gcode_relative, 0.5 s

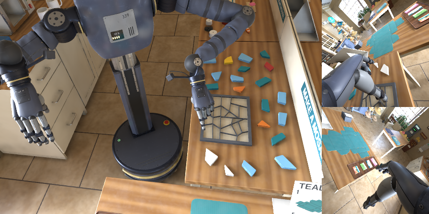R 481 -337 405, 0 0 -100, 100 0 0, 96, tips 15 -12 123, 21 106 124, 4 106 125, -13 107 122, -28 104 102. L 488 174 156, 16 1 -99, -97 20 -15, 71, tips 15 12 123, 15 -104 124, 6 -44 75, -10 -40 66, -22 -39 59. Base. Camera 1034 -128 978, -62 17 -76, 36 93 -9

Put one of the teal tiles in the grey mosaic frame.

T2 G91 G1 X-32.4 Y19.1 Z-22.0 A-0.6 B8.1 C10.4 S71.1
